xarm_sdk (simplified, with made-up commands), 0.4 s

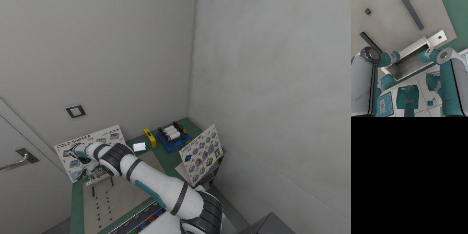R 683 364 92, 2 -3 -100, 100 2 2, 64, tips 0 -40 147, 37 -12 146, 23 33 147, -24 32 146, -38 -12 147. Base. Camera 17 142 905, 67 -44 -60, -55 -83 0
arm.set_servo_cartesian([682.8, 364.2, 92.3, 179.0, 1.5, 91.0])
arm.set_gripper_position(342)
arm.move_thumb(0.0, -39.5, 146.6)
arm.move_index(37.4, -12.3, 146.3)
arm.move_middle(23.3, 32.6, 146.5)
arm.move_ring(-23.6, 31.9, 146.5)
arm.move_little(-37.6, -12.3, 146.6)
base.move(0.0, 0.0, 0.0)

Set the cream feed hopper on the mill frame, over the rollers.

arm.set_servo_cartesian([684.9, 367.1, 86.9, 180.0, 0.3, 90.0])
arm.set_gripper_position(343)
arm.move_thumb(0.0, -38.8, 146.6)
arm.move_index(36.6, -12.4, 146.3)
arm.move_middle(23.7, 32.7, 146.4)
arm.move_ring(-23.4, 32.3, 146.8)
arm.move_little(-37.7, -12.2, 146.6)
